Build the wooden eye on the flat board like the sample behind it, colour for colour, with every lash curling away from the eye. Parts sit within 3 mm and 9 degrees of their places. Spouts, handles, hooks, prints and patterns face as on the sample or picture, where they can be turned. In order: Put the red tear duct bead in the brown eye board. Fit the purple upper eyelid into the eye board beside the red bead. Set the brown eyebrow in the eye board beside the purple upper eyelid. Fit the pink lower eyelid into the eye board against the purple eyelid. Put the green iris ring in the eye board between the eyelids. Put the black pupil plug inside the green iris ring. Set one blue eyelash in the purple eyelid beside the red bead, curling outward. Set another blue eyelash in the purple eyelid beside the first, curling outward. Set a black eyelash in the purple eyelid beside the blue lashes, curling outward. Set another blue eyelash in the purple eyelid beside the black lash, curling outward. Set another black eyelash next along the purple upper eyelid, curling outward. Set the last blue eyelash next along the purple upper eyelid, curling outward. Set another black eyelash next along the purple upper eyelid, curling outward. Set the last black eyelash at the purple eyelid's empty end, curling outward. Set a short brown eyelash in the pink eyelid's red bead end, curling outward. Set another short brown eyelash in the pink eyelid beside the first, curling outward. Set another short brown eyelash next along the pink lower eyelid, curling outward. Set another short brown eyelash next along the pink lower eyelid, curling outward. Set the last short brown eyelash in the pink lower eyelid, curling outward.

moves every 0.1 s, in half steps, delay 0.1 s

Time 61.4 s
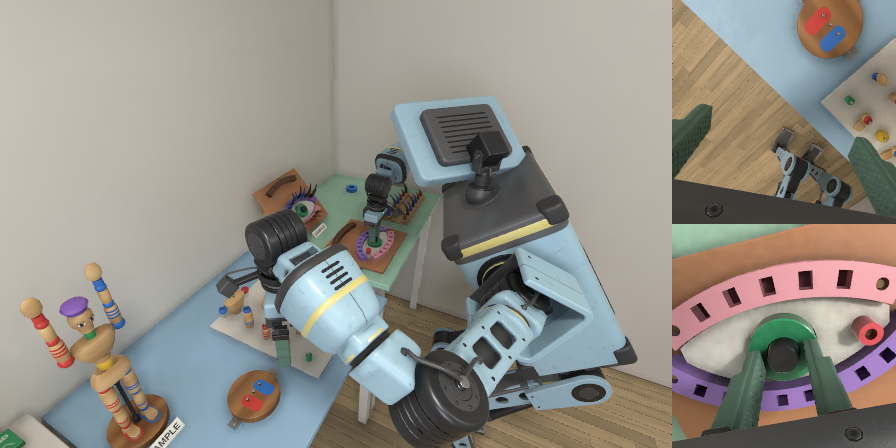C532 R534683508500600500454500411033e583600560 L474631353500600500492500600110e528610310

R506450515
R517440544
R529446577500500500491
R540464602
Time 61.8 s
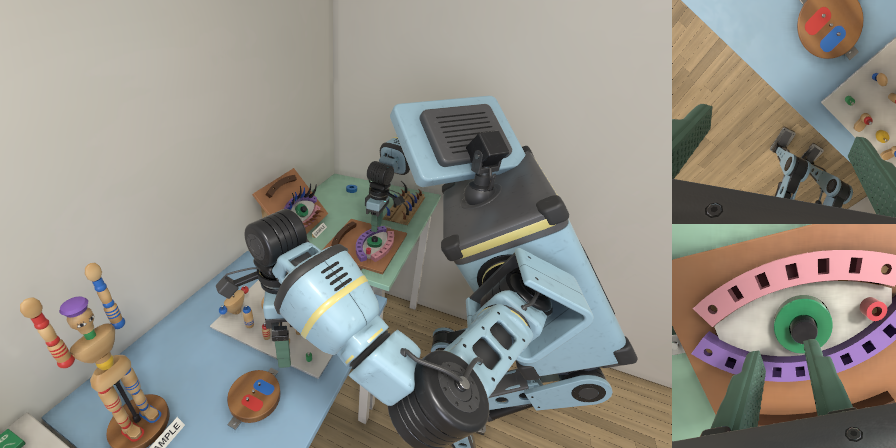C532 R537672518500600500454500411029e596599565 L474631353500600500492500600110e528610310

R545482614
R546492616500500500500
R548498617
R545504612
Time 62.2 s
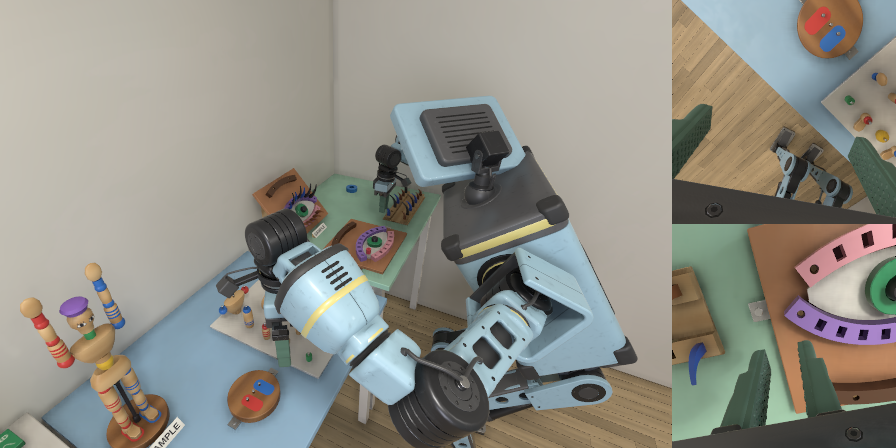C532 R547669543499600499454499411024e619611571 L474631353500600500492500600110e528610310

R540508602
R529514577
R517518550
R509514524
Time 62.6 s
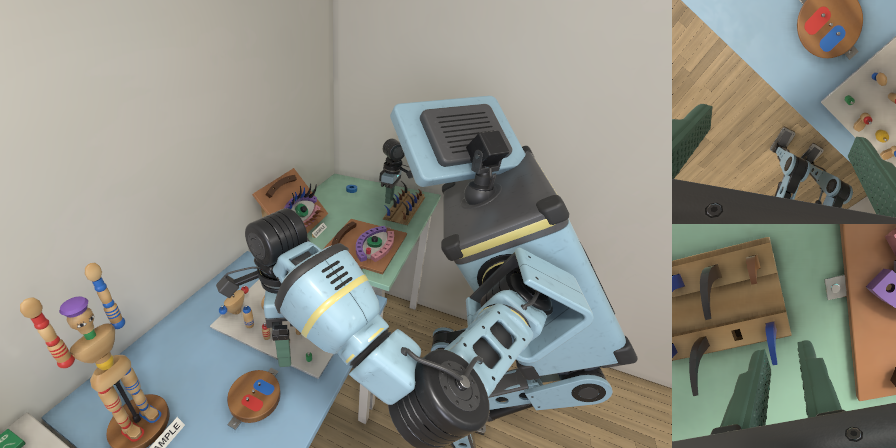C532 R554672559499600499454499411024e630622572 L474631353500600500492500600110e528610310

hold
hold
hold
R499532502
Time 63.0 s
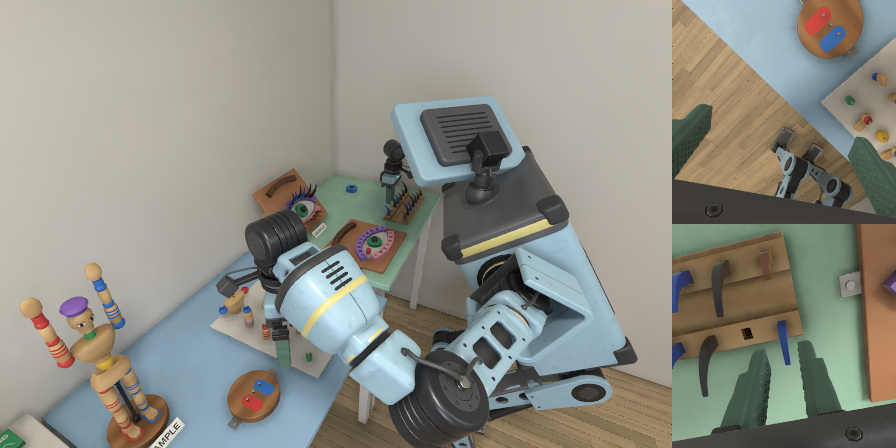C532 R554672560500600500454500411024e631623572 L474631353500600500492500600110e528610310

R501564503
R502570501
R500556500500502500500
R500532500
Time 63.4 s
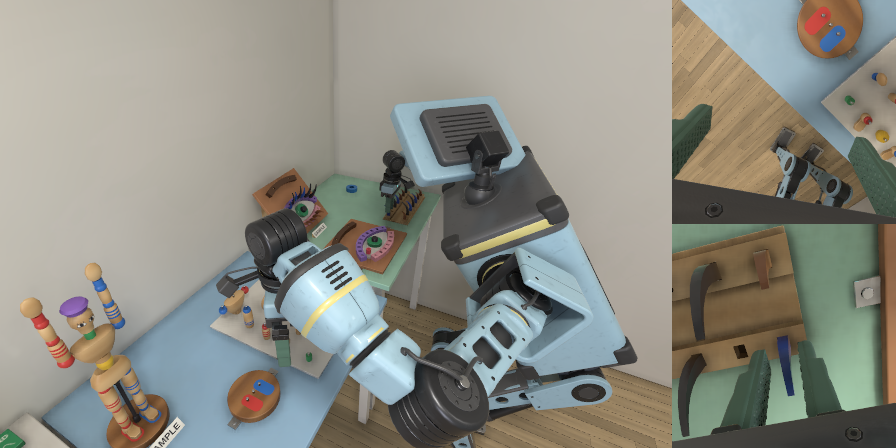C532 R554686560500600500453500412024e631625572 L474631353500600500492500600110e528610310

hold
hold
hold
R501498498
R501498498500500500476
